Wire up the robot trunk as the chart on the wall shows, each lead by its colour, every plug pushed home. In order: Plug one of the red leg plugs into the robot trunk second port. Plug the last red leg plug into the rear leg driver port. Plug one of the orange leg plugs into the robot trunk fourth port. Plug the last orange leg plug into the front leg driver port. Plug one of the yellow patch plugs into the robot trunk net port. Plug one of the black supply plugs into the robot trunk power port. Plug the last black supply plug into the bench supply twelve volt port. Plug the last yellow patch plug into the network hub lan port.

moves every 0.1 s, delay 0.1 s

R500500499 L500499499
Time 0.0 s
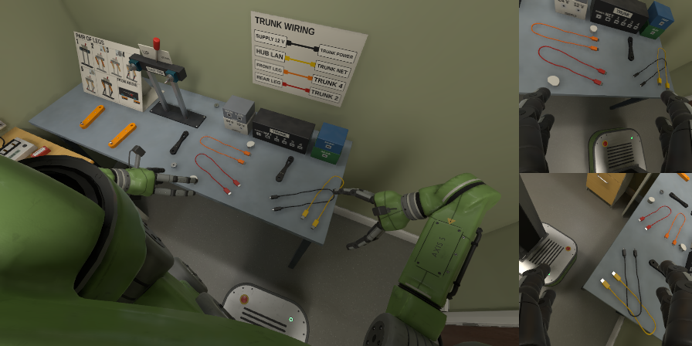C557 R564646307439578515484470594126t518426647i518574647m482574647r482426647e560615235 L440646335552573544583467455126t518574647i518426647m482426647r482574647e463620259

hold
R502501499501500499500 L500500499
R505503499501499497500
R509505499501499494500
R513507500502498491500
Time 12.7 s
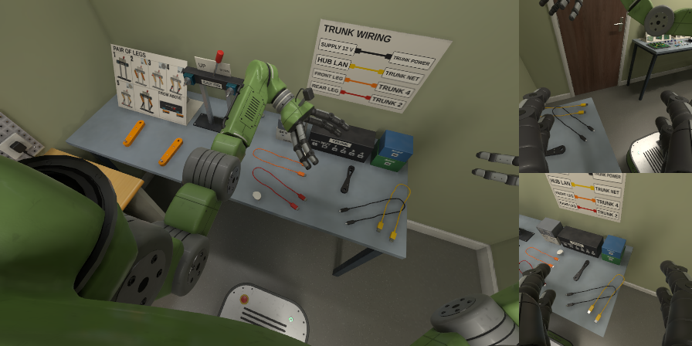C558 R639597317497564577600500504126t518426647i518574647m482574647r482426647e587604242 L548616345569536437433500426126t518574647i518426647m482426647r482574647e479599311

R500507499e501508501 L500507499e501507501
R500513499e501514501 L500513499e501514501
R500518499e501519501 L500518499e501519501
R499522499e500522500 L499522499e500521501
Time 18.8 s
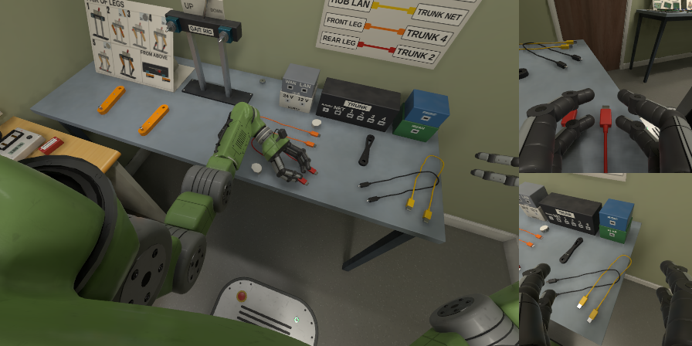C558 R639598317497564577600500504126t518426647i518574647m482574647r482426647e586605242 L536651346570535438434501425027t518521646i518479646m482479646r482521646e473614311

L500506498
L500503498
Lr500500501
hold
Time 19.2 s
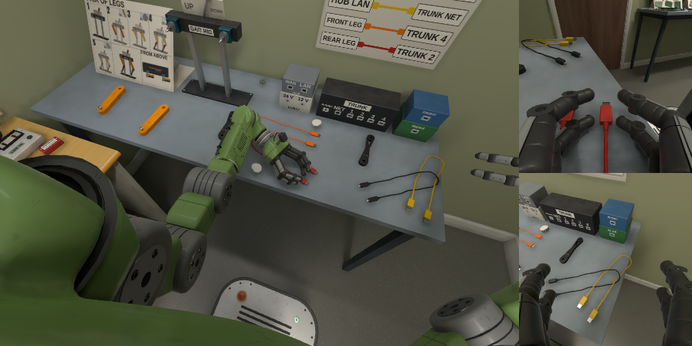C558 R639598317497564577600500504126t518426647i518574647m482574647r482426647e587605242 L537654346570535439434501425027t518521646i518479646m482479646r482522646e474616311

hold
L500500498t500495500i500505500m500504500r500496500
L500499497
Lm500505500r500495500
Lt500495500i500505500m500505500r500496500
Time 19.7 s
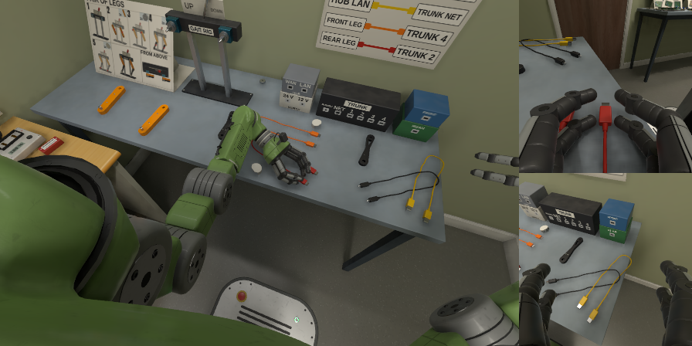C558 R639598317497564577600500504126t518426647i518574647m482574647r482426647e587605242 L537653345570536438434500425019t518517646i518483647m482482646r482519646e474615310

Li500505500m500505500r500496500
Lt500495500i500505500m500505500r500495500
Lt500495500i500505500m500502500r500495500
Lt500495500i500505500m500500499r500501500
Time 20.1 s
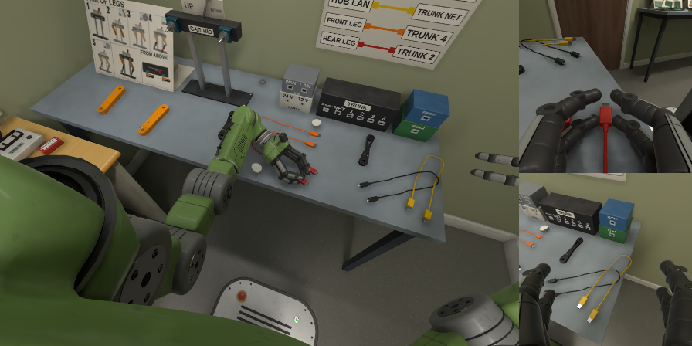C558 R639598317497564577600500504126t518426647i518574647m482574647r482426647e587605242 L537653345570536438434501425008t518512646i518488647m482485647r482516647e474616310

L499499499t500495500i500505500m500500499r500501499
Lt500495500i500505500
Lt500500499i500501499m500502499r500497499
Lt500494496i500511494m500513495r500486495
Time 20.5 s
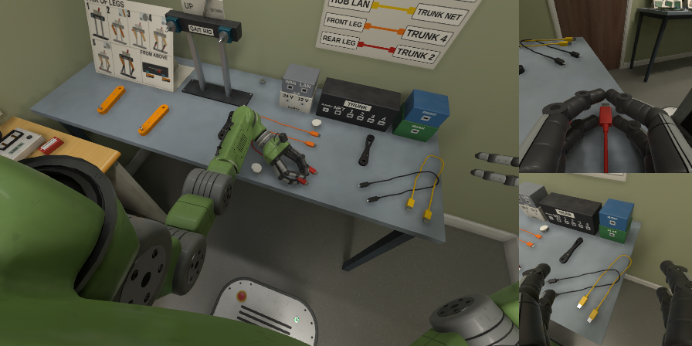C558 R639598317497564577600500504126t518426647i518574647m482574647r482426647e586605242 L537653345570536438434501425000t518506647i518492647m482485646r482517646e474616310

Lt500484490i500525485m500527487r500472487
Lt500474484i500536474m500539476r500461476
Lt500474483i500537472m500540473r500459473
L499497500i500536473
L499491500m500539474
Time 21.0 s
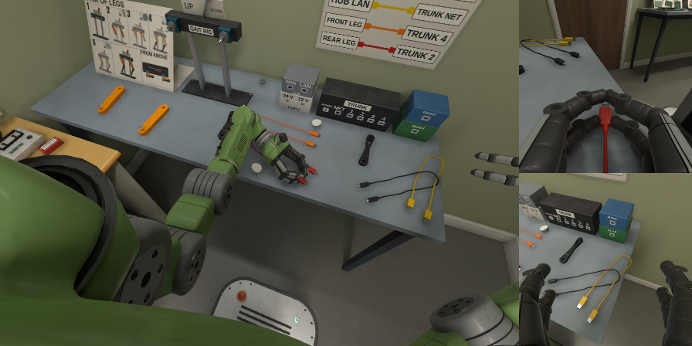C558 R639598317497564577600500504126t518426647i518574647m482574647r482426647e586605242 L537653345570536438434501425000t518505645i518495645m482487645r482514646e474616310

L499485499500499500500r500460474
L499478498500495500500
L499472498500490500500
L498467498500485500500
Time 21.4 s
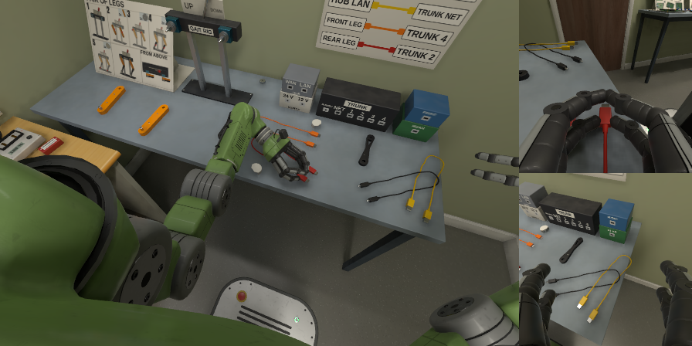C558 R639598317497564577600500504126t518426647i518574647m482574647r482426647e586605242 L536648345572536441436501423000t518504644i518495645m482487645r482513646e473615307

L498464498499483500500
L500463499499482499500
L503464501500481499500
L507465504500481499500
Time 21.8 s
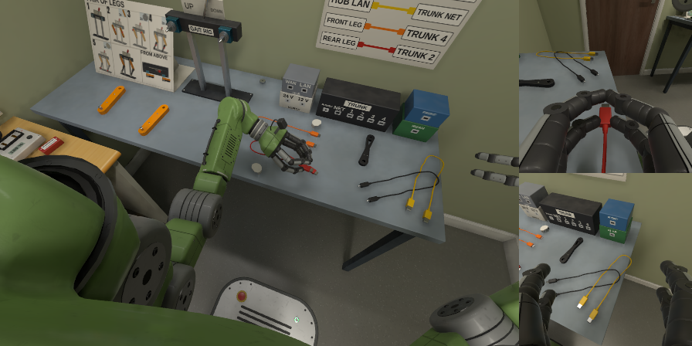C558 R639597317497564577600500504126t518426647i518574647m482574647r482426647e587605242 L537634345584536459456500410000t518504644i518495645m482487645r482513646e468617296

L511467506499481499500
L515470508499481499500
L519474511500481499500
L523479513500481499500
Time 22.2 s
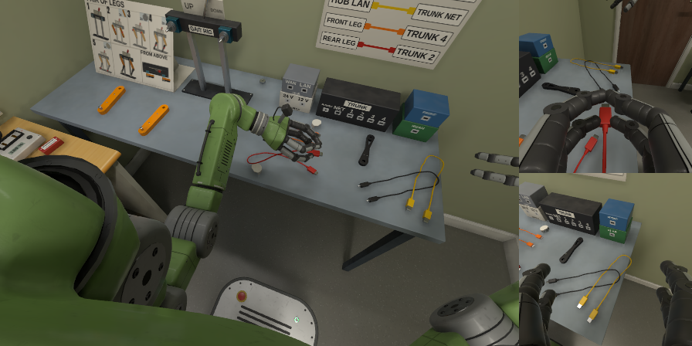C558 R639598317497564577600500504126t518426647i518574647m482574647r482426647e587605242 L542620348592536483482500402000t518504644i518495645m482487645r482513646e467618287

L526484515500481499500
L527489517500480500500
L528493517501480500500
L529497517501480500500
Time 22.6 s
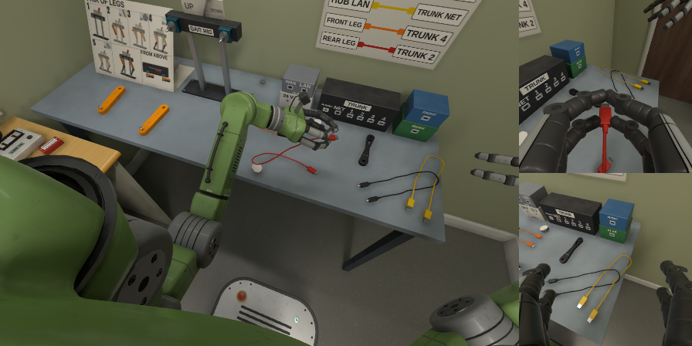C558 R639598317497564577600500504126t518426647i518574647m482574647r482426647e587605242 L552613356593536507508500400000t518504644i518495645m482487645r482513646e469618283

L530499517500480500500
L530500518500480499500
L530501518500480499500
L530503518500480500500
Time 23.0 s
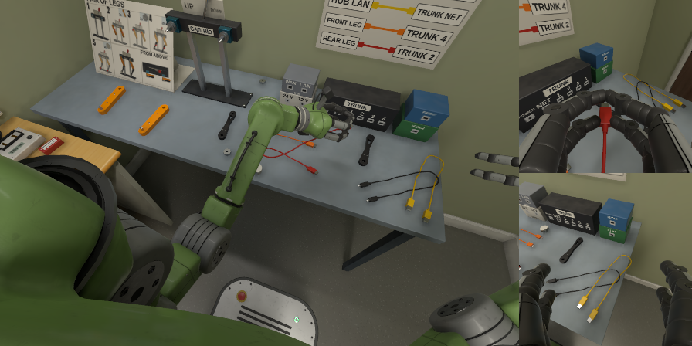C558 R639598317497564577600500504126t518426647i518574647m482574647r482426647e587605242 L564612364588536532535500406000t518504644i518495645m482487645r482513646e473619282

L530503518501480500500
L530507517501480500500
L529511516500480500500
L527515516500480500500
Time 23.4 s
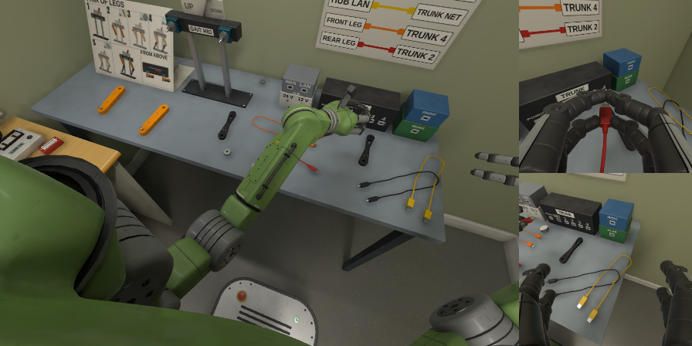C558 R639598317497564577600500504126t518426647i518574647m482574647r482426647e586605242 L577614372576535555559500419000t518504644i518495645m482487645r482513646e481617283

L524520514500480500500
L519527511500480500500
L514532507500480501500
L508536504500481501500
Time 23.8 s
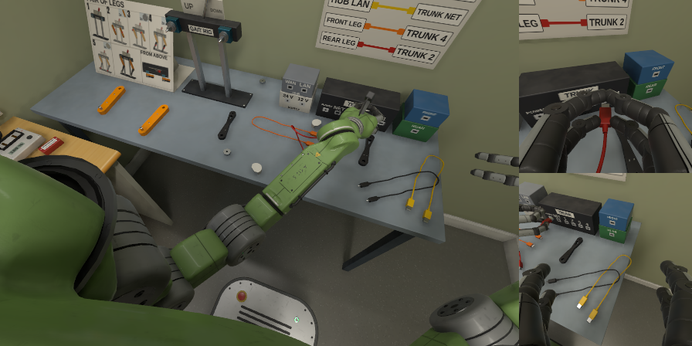C558 R638598317497564577600500504126t518426647i518574647m482574647r482426647e586605242 L586621379558535573579499438000t518504644i518495645m482487645r482513646e491616285

L504535503501482500500
L502535503501484500500
L502531505500487500500
L502526507
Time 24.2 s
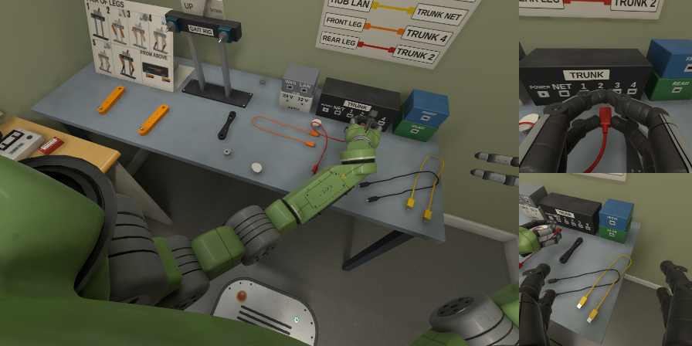C558 R638598317497564577600500504126t518426647i518574647m482574647r482426647e586605242 L588635382538535586591499459000t518504644i518495645m482487645r482513646e500618286

L502518509
L502511510
L501504508
L500501504
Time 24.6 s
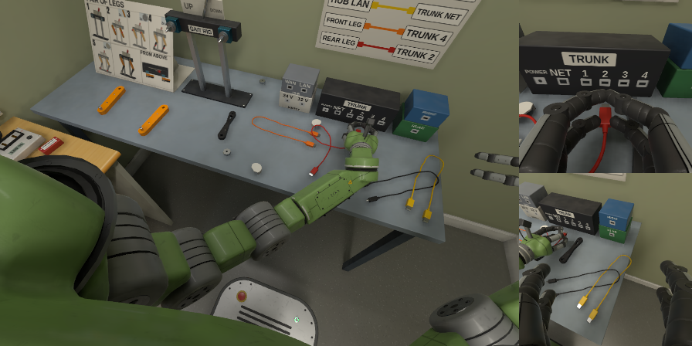C558 R638598317497564577600500504126t518426647i518574647m482574647r482426647e586605242 L590644385533535588594499465000t518504644i518495645m482487645r482513646e504618288

L499499501
hold
hold
hold
L501500507
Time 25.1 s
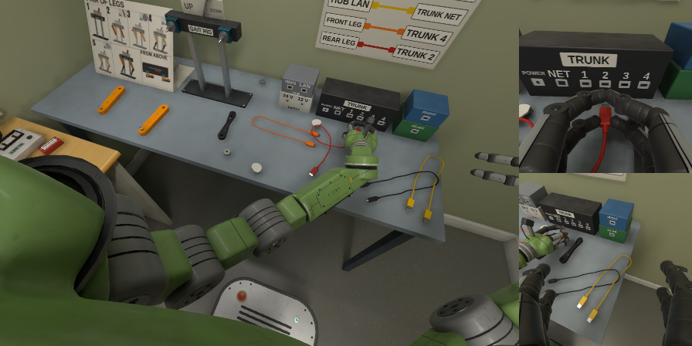C558 R638598317497564577600500504126t518426647i518574647m482574647r482426647e586605242 L590644387533535588594499465000t518504644i518495645m482487645r482513646e505617289

L504500514
L506499520
L507500521
L505499518
